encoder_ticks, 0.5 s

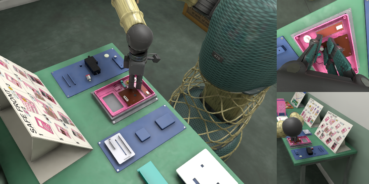R joints 120 41 66 124 -72 -76 -64, 582 -95 45, -1 0 -100, 65 76 -1, 16. Torso joints 443. Camera 1017 394 799, -43 -46 -78, -79 60 8
3418,2517,2804,3455,1231,1183,1318,16,443

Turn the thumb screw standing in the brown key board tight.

3416,2518,2802,3455,1229,1185,1289,6,442
